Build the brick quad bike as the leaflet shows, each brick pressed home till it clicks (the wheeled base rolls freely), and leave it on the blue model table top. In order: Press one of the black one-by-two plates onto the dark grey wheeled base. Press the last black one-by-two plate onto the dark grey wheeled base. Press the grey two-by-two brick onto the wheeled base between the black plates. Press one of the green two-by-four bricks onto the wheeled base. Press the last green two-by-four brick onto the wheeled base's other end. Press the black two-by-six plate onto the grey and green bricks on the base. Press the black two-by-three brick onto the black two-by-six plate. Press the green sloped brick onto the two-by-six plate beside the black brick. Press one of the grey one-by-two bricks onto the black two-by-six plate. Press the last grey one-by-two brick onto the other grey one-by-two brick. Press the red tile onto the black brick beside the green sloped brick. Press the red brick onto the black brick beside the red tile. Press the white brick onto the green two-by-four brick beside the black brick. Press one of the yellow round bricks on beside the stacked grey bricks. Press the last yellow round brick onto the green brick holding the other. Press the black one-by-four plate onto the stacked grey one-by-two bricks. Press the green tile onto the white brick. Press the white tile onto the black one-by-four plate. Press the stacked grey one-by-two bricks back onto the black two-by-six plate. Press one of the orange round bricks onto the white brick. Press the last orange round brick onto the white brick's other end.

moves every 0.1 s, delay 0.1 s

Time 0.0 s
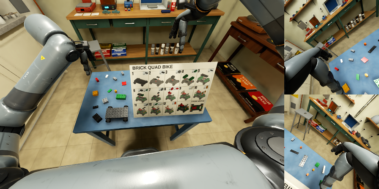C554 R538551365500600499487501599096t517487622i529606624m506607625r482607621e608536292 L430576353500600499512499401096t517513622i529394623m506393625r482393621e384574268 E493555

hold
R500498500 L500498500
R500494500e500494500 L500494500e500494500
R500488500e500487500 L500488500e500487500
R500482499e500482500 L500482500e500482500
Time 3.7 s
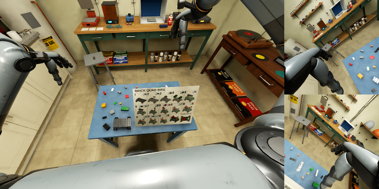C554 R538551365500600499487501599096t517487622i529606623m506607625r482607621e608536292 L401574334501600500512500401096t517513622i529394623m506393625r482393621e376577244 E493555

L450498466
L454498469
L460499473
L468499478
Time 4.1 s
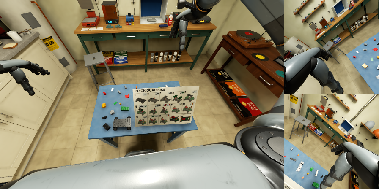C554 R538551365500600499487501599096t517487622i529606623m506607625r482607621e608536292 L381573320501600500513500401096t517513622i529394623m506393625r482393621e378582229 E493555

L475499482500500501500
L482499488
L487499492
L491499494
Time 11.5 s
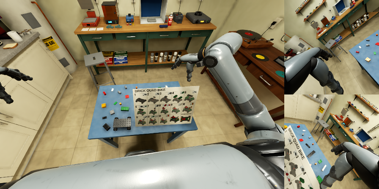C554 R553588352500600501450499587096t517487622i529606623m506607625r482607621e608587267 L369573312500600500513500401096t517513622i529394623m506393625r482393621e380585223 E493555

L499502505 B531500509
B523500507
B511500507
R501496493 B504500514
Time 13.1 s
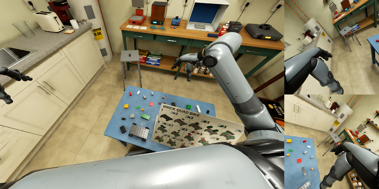C554 R553588352500600500450500587096t517487622i529606623m506607625r482607621e608586267 L369573312500600500512500401096t517513622i529394623m506393625r482393621e380585222 E493555

hold
hold
hold
Rm500497500
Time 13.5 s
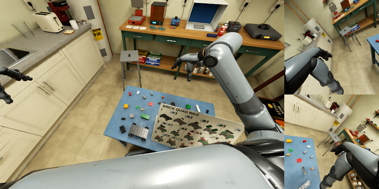C554 R553588352500600500450500587096t517487622i529606623m506607625r482607621e608586267 L369573312500600500513500401096t517513622i529394623m506393625r482393621e380585222 E493555

Rm500480498r501487502
Rm500453484r503461495
Ri500499500m500444461r505439469
Rm500460455r504449451
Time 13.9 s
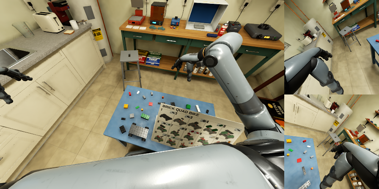C554 R553588352500600500450500587085t517487622i529606623m506572616r485579620e607586268 L369573312500600500513500401096t517513622i529394623m506393625r482393621e380585223 E493555

Rm500483467r501475454
Rr500494474
hold
Rt500501500i500497501m500500499r500500497
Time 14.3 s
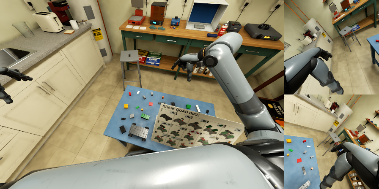C554 R553588352500600500450500587071t517487622i529605624m506544576r487540569e608586267 L369573312500600500513500401096t517513622i529394623m506393625r482393621e380585223 E493555

R495500498t500506502i499488502
R488501496500499500500t500512502i499484499
R478509493500496500500t500514501i499487497
R470520490500494500500t500510500i499490491
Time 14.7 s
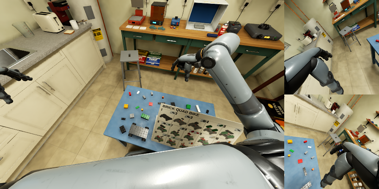C554 R549588351500600500449500586055t517496624i528590624m506544575r487540567e607587268 L369573312500600500513500401096t517513622i529394623m506393625r482393621e380585222 E493555

R462530487500492500500t500508495i499489486
R456536485500490500500t500511487i499490488
R454539484500489500500t500511485i500497493
R453540484500488500500t500509490i500501500
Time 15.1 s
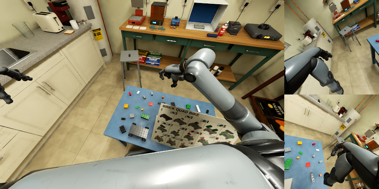C554 R532602345500600500438500578034t517510616i527577610m506544575r487540567e604591268 L369573312500600500513500401096t517513622i529394623m506393625r482393621e380585223 E493555

R453540484500488500500t500504501i499493498m500500498r500500498
R453540483500489501500t500501498i500498499m500500499r500500499
R453540484500489501500t500501499i500498500
R453540484500489500500t500498497i500502500m500500501r500500501
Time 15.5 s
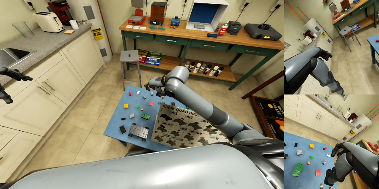C554 R512619338500600500426500567027t517516610i526574608m506544574r487540566e598596269 L369573312500600500513500401096t517513622i529394623m506393625r482393621e380585222 E493555

R453540484500489500500t500499499
R452541484500489501500t500502500i500496499m500500499r500500499
R453540484501489501500t500507499i499493498m500500497r500500497
R454540484501489501500
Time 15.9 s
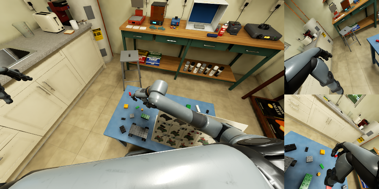C554 R494634332501600499417501555027t517516609i527575609m506544575r487540567e588603272 L369573312500600500513500401096t517513622i529394623m506393625r482393621e380585223 E493555

R454540484500489500500t500499499i500504501m500500502r500500501
R455539485500489500500
R458537486500490501500
R464534488500491501500r500500501
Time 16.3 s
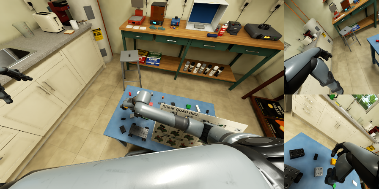C554 R474651325501600500409501541024t517519608i526574609m506544574r487540566e575608275 L369573312500600500513500401096t517513622i529394623m506393625r482393621e380585223 E493555

R473529491500493501500
R481525494500496501500
R490518497
R496512499500500500500
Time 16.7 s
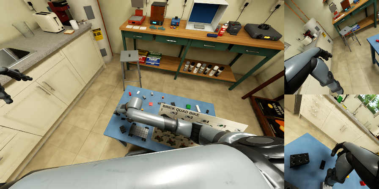C554 R461665320500600500405500530026t517517608i527575609m506544575r487540567e565610276 L369573312500600500513500401096t517513622i529394623m506393625r482393621e380585223 E493555

R499508500
R500505501
R501503501
hold
